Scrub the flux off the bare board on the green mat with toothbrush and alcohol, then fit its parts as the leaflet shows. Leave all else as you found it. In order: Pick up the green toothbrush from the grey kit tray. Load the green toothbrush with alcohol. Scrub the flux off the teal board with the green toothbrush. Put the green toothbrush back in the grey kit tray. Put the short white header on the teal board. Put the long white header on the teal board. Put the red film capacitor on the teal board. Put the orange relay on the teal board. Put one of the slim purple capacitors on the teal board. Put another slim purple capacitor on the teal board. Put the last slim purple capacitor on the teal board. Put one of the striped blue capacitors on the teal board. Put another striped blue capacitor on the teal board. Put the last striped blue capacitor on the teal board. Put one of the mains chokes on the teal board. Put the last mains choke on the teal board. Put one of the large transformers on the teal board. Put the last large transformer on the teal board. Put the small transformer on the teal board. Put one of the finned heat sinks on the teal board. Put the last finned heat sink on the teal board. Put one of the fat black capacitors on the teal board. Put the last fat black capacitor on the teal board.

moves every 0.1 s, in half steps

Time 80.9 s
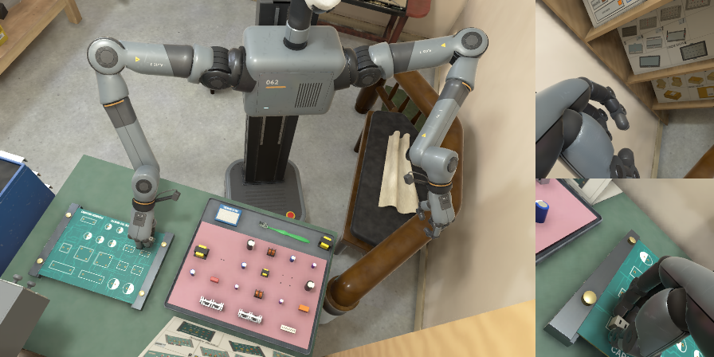C560 R432780352498600501478501402012t517531623i525559625m506558625r486542556e413672437 L644743355500600499465501594011t517472607i526435609m506456575r487460566e662665460

R501490502t500492500i501511500m500511500r500499504
R500476500t500492500i501511500m500512500r500498506
R501452497t500495500r500498507
R509432495t500498500r500499505
R535426479500502500500r500500504
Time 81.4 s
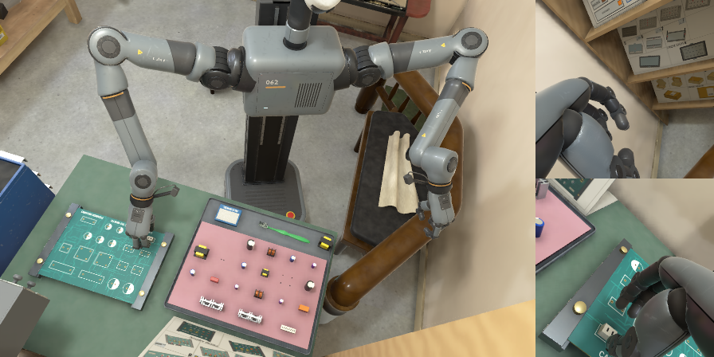C560 R432770351498600501478500402032t517523623i526571625m506571625r487540564e417660436 L644743355500600499465501594011t517472607i526435609m506456575r487460566e662665460

R562436464
R574462456
R572484456500502500500r500500501e456622505
R574496454e460670494
R586498446499502498500e487680466
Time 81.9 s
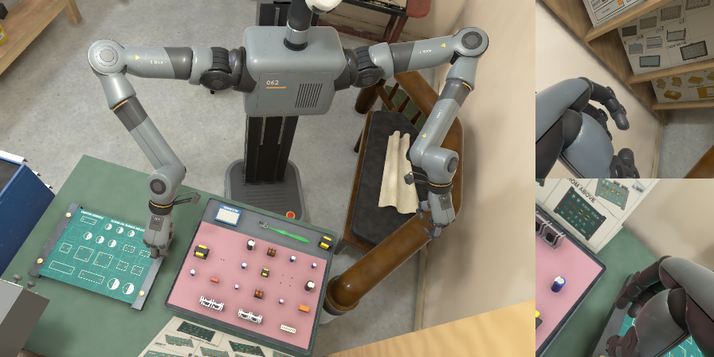C560 R451761340498600501476500403032t517522623i526571625m506571625r487540567e412680435 L644743355500600499465501594011t517472607i526435609m506456575r487460566e662665460

R595500443e515660441
R601500441e537624424
R601500441500502500500e551596415
R597498442e559572414
R596500445e566556416
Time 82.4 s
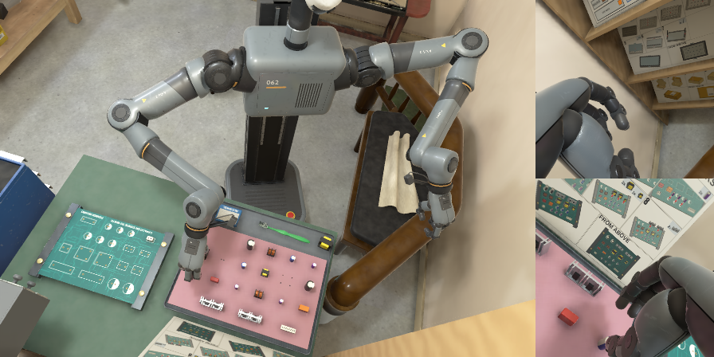C560 R477761324499600502475501403032t517522623i526571625m506571625r487540567e422712415 L644743355500600499465501593011t517472607i526435609m506456575r487460566e662665460

R595500443497502499500e571542419
R595500443
R595500443
R595498443500502500500
R595498443
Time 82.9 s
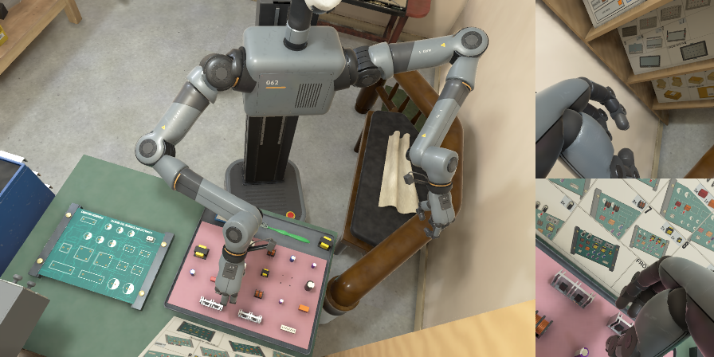C560 R503761308499600502474501404032t517522623i526571625m506571625r487540567e444720394 L644743355500600499465501594011t517472607i526435609m506456575r487460566e662665460

R595500443497502499500
R595500443
R595504441497502499500
R593508442e605478461
R583522449
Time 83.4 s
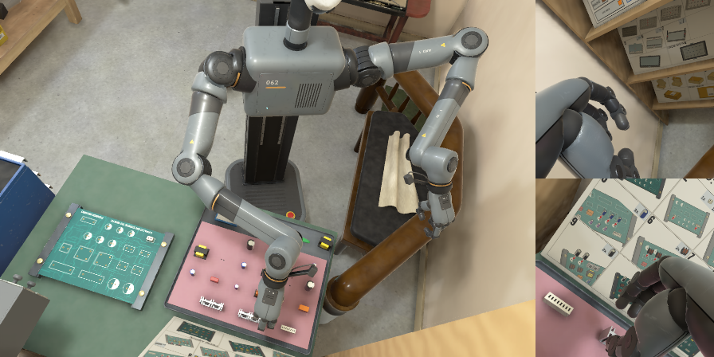C560 R529762292499600502472501404032t517522624i526571625m506571625r487540567e471718380 L644743355500600499465501593011t517472607i526435609m506456575r487460566e662665460

R565538459497502499500
R542548474
R519546486
R505534494
R497518499
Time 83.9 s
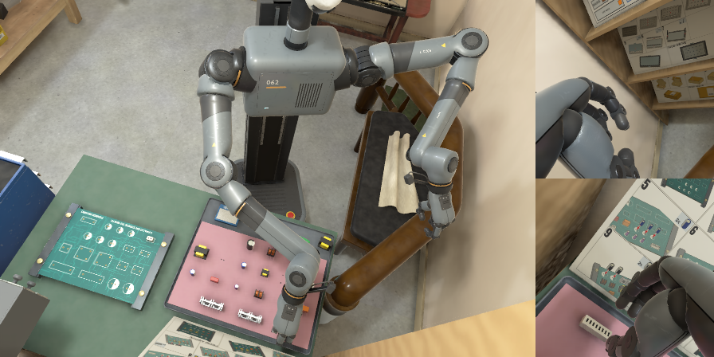C560 R540772286499600501471501404032t517522624i526571625m506571625r487540567e488717379 L644743355500600499465501593011t517472607i526435609m506456575r487460566e662666460

hold
hold
hold
R507520496t500505500i499495500m500495500
R515540493
